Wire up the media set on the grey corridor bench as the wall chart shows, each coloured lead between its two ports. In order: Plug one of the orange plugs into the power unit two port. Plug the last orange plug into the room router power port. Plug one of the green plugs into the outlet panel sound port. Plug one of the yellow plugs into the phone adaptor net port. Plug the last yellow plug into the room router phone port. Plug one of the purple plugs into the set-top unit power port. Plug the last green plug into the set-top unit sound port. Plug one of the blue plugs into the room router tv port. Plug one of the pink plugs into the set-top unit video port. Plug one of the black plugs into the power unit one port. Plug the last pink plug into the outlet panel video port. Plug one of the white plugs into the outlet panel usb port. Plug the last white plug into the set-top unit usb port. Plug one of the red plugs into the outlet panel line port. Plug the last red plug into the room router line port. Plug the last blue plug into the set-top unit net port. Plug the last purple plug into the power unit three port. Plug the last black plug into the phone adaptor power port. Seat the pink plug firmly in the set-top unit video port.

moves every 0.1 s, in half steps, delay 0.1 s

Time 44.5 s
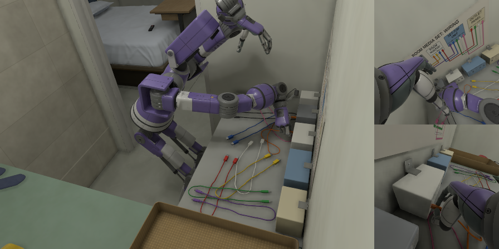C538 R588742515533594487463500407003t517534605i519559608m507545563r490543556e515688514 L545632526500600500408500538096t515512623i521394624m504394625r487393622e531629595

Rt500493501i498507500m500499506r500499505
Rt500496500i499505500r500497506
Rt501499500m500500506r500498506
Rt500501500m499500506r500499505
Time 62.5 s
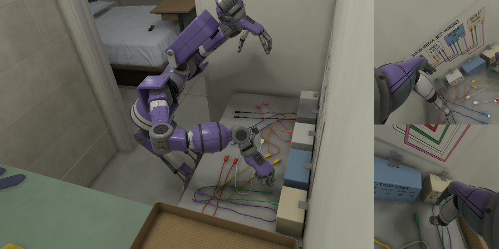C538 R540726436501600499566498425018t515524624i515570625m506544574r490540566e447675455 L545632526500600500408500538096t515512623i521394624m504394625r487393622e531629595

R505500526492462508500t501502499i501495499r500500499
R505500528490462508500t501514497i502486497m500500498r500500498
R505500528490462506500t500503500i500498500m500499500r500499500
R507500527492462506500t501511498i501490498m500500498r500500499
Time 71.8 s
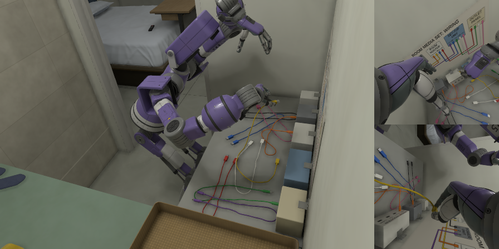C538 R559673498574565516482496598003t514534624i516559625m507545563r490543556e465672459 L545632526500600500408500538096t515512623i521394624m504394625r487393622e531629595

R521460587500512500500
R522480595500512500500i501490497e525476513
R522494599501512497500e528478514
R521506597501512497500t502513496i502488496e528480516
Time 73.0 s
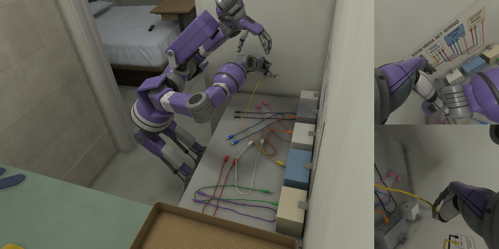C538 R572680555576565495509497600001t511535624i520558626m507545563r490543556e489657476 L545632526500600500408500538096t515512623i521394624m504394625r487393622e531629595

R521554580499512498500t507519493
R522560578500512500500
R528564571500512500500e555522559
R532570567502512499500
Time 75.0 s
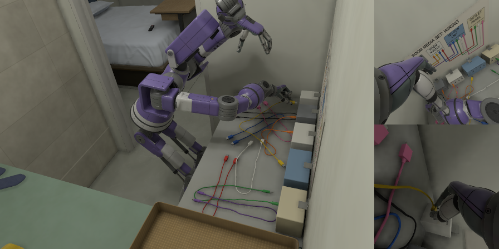C538 R605738575571565472538498592003t518534625i516559626m507545563r490543556e514690512 L545632526500600500408500538096t515512623i521394624m504394625r487393622e531629595

Rt499510497
hold
R500502500
R504502498493492499500
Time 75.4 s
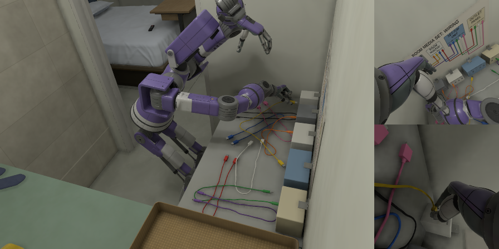C538 R605738575571565472538498592003t517534624i516559625m507545563r490543556e514690512 L545632526500600500408500538096t515512623i521394624m504394625r487393622e531629595

R507502495488484498500
R507502495491486499500
Rt499509497
hold
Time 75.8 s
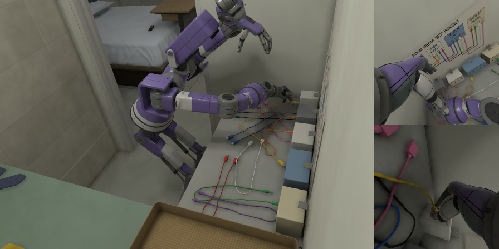C538 R606738575574563474531502595003t517534624i516559625m507545563r490543556e514688512 L545632526500600500408500538096t515512623i521394624m504394625r487393622e531629595

hold
R503498497496498502500
R504496494494496502500
R507496495e504496505
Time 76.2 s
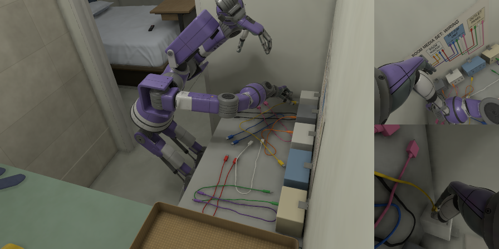C538 R606738574574563474529505595003t515534624i516559625m507545563r490543556e514686512 L545632526500600500408500538096t515512623i521394624m504394625r487393622e531629595

R507500497e502510504
R507502497e499514503
R507498495e501510502
R507500495498500501500t499510497i502488496e498506501
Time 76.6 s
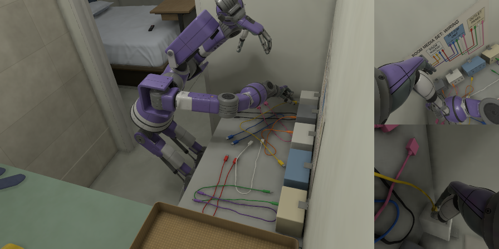C538 R607738574573563475529505596003t516534624i516560625m507545563r490543556e514688513 L545632526500600500408500538096t515512623i521394624m504394625r487393622e531629595

Rt498512496i502486495
Rt499514495i503484494
Rt499516495i503482494
Rt499518494i504481493
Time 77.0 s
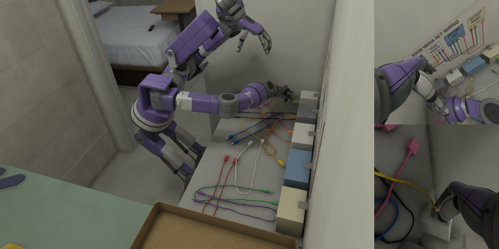C538 R607738574573563474529506596002t516535624i516559625m507545563r490543556e514688513 L545632526500600500408500538096t515512623i521394624m504394625r487393622e531629595

R502500495i503481493
R495502498t498516494i502482493
R490502502t499515495i501483494
R491502504t500514495i502484494
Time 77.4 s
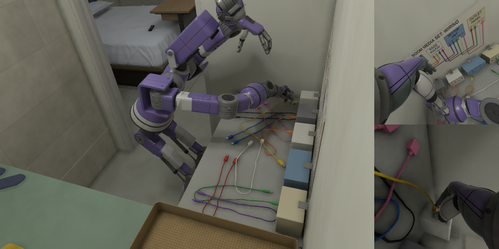C538 R606738574573563474529506596002t512535624i516559626m507545563r490543556e514689512 L545632526500600500408500538096t515512623i521394624m504394625r487393622e531629595

Rt502509497i502489496
Rt502505499i500493498
Ri501494498m500500501r500499501
R500500500502502499500m500500502
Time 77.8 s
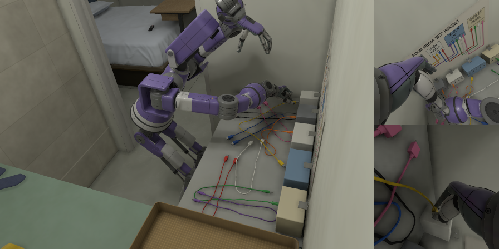C538 R606738574573563474529506596004t512533624i516559626m507545563r490543556e514689512 L545632526500600500408500538096t515512623i521394624m504394625r487393622e531629595

R497502499513510499500r500499502
R495506498523516499500
R496506495517512499500
R499502498508506499500
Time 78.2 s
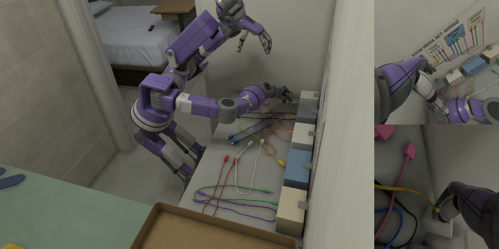C538 R605739574571566475536495593004t513533624i516559625m507545565r490542558e512694510 L545632526500600500408500538096t515512623i521394624m504394625r487393622e531629595

Rt502507498m500499501
hold
Rr500500501
R504502498504504500500
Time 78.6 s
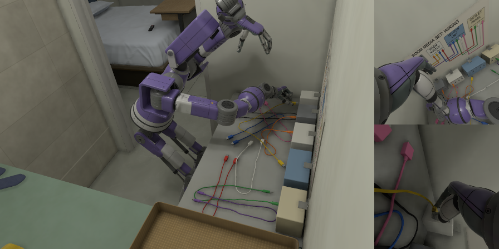C538 R605739574572565475537495593003t513533624i516559625m507544565r490542558e512695510 L545632526500600500408500538096t515512623i521394624m504394625r487393622e531629595

R506504500507506501500
R508504499504506500500
R508500499502502499500
R506500498
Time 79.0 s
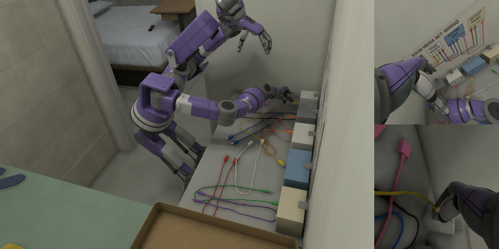C538 R606739574570566475540492591003t513533624i516559625m507544565r490542559e512696511 L545632526500600500408500538096t515512623i521394624m504394625r487393622e531629595

R506500498
hold
hold
R503500497t501508498i501493498
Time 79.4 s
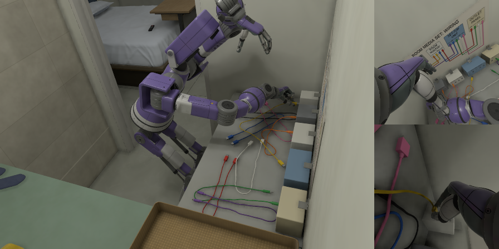C538 R607739574571566475540491591003t514533624i516559625m507544565r490542559e512696511 L545632526500600500408500538096t515512623i521394624m504394625r487393622e531629595

Rt500509498i501492498m500501499r500500499
R501500497t501511497i502490497r500501498
R494500500t501512496i502488496m500501498
R486502504t501513496i502486495r500501498
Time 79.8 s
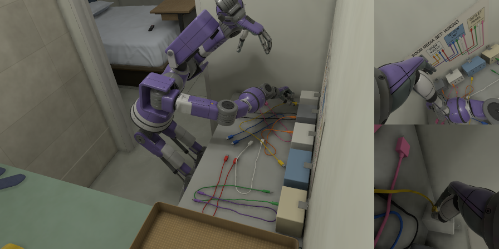C538 R606739573571566475540492591003t514534624i516559626m507545564r490543557e512696511 L545632526500600500408500538096t515512623i521394624m504394625r487393622e531629595

R487502505t501511497i501488496
Rt501507498i501493498
Rt501506498i501494498m500500501r500499501
hold
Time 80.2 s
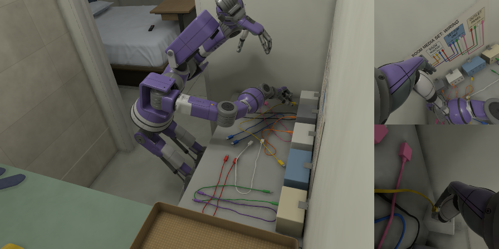C538 R605739574571566475540491591003t513534624i516559626m507545564r490543556e512697510 L545632526500600500408500538096t515512623i521394624m504394625r487393622e531629595

Rm500499502r500499502
R504496500502498499500
R509492501503494501500
R510492498
R507496497502498499500
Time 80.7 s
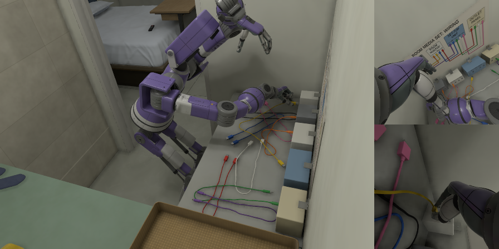C538 R606739574571567477538491592003t513533624i516559625m507544565r490542558e512696510 L545632526500600500408500538096t515512623i521394624m504394625r487393622e531629595

R507500497
R507500497
hold
hold
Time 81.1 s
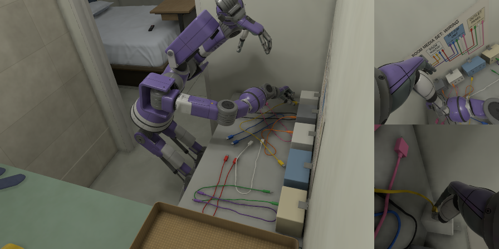C538 R607738574571567478538490592003t513534624i516559625m507544565r490542558e512695511 L545632526500600500408500538096t515512623i521394624m504394625r487393622e531629595

hold
Rt502511497i502490497m500500501r500500501
R503500497t502517495i502484494m500501500r499500500
R507500495t503518494i503482493m500501499r500500499
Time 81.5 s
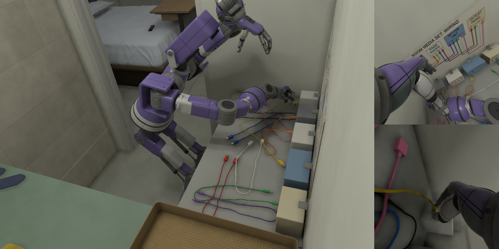C538 R607738574571567478538490592002t514534624i516559625m507544566r490542559e512695511 L545632526500600500408500538096t515512623i521394624m504394625r487393622e531629595

R508500494t502520493i503480492m500501498r500501498
R510500492t503523491i504477490m500500498
R511500491t504527489i505474488
R512502488t504530486i505470485r500500499
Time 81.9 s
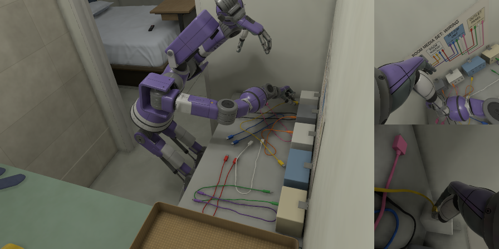C538 R609738573571567479537490592002t514535624i518558625m507545564r490543557e513695511 L545632526500600500408500538096t515512623i521394624m504394625r487393622e531629595

R511502491t504533484i504467482
R514502486t505536481i507464479
R515502485m500501499
R517502484
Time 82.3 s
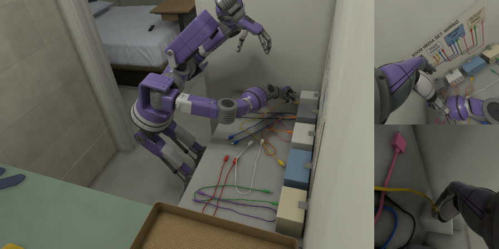C538 R609738573571567479537489592001t515536624i517558625m507545563r490543556e513694511 L545632527500600500408500538096t515512623i521394624m504394625r487393622e531629595

R519502483t504535482
hold
R518502482t505536481
hold
hold
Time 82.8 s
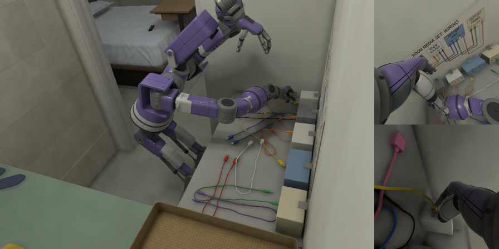C538 R609738573571567480537489592001t516536624i517558625m507546563r490543556e513694512 L545632527500600500408500538096t515512623i521394624m504394625r487393622e531629595

R516506482
hold
R518506481
R518506481
R515504483
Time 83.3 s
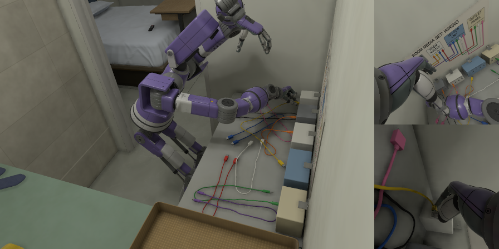C538 R610738572571567479537489592001t515536623i517559625m507546563r490543556e513694512 L545632527500600500408500538096t515512623i521394624m504394625r487393622e531629595

hold
R515504483
hold
hold
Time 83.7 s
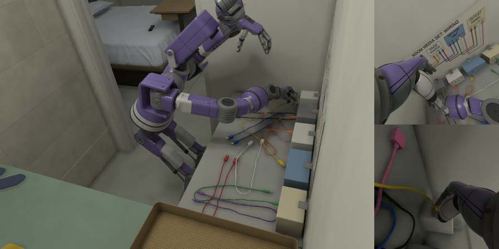C538 R611738572571567479537489592001t516536623i517559625m507546563r490543556e513694512 L545632527500600500408500538096t515512623i521394624m504394625r487393622e531629595

R505504491
R497502499
R496502500
R496502500
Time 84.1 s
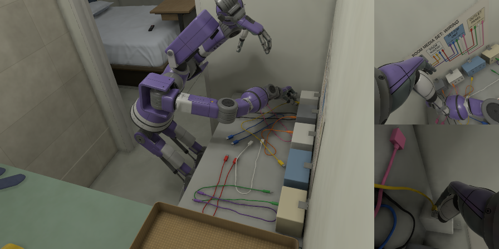C538 R610738572571567479537490592001t515536623i516559625m507546563r490543556e513694512 L545632526500600500408500538096t515512623i521394624m504394625r487393622e531629595

R497502499
R499502498t504527488i505471486
R501502497t502510497i502490497
Rt500499500i500501500
Rt500499500
